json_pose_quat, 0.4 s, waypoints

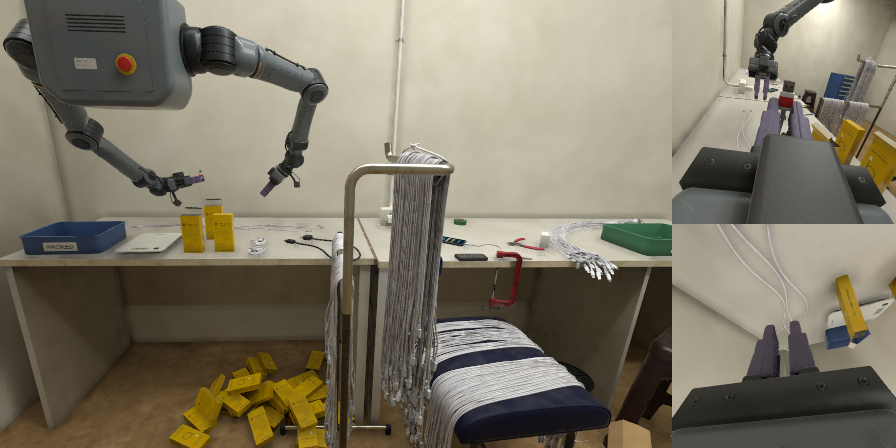R 497 -276 171, 3 66 -75, -100 8 3, 16. L 496 5 231, -19 -96 21, -98 19 1, 15. Base. Camera -985 -529 440, 96 -5 -27, -4 -100 2
{"right": {"position": [0.497, -0.276, 0.171], "rotation": [0.252, -0.631, 0.691, 0.248], "gripper": 0.016}, "left": {"position": [0.496, 0.005, 0.231], "rotation": [0.602, 0.400, -0.483, 0.494], "gripper": 0.015}, "base": [0.000, 0.000, 0.000]}

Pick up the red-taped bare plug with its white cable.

{"right": {"position": [0.471, -0.398, 0.123], "rotation": [0.066, -0.657, 0.748, 0.064]}, "left": {"position": [0.483, 0.045, 0.231], "rotation": [0.641, 0.357, -0.516, 0.442], "gripper": 0.000}}
